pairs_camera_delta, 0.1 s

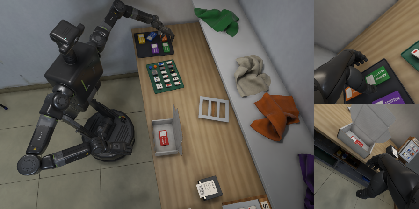R -216 275 1274, 0 46 89, 98 -16 8, 79, tips 15 0 124, 21 94 126, 4 94 125, -13 94 122, -28 95 107. L 81 -549 1781, -4 48 88, -98 13 -12, 78, tips 15 0 125, 21 -93 126, 3 -93 125, -13 -94 121, -27 -93 108. Base. Camera 2234, 3 -47 -88

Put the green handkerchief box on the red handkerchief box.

R: position x=+0 y=+0 z=+0 thumb thumb_x=+0 thumb_y=+0 thumb_z=+0 index index_x=+0 index_y=+0 index_z=+0 ring ring_x=+0 ring_y=+0 ring_z=+0 little little_x=+0 little_y=+0 little_z=+0 | L: position x=+2 y=-3 z=+38 rotation rx=+0.4 ry=+0.1 rz=+0.1 grip=+1 thumb thumb_x=+0 thumb_y=+0 thumb_z=+0 index index_x=+0 index_y=+1 index_z=+0 middle middle_x=+0 middle_y=+1 middle_z=+0 ring ring_x=+0 ring_y=+1 ring_z=+0 little little_x=+0 little_y=-1 little_z=+0 | base forward=+0 left=+0 turn_left=+0.0
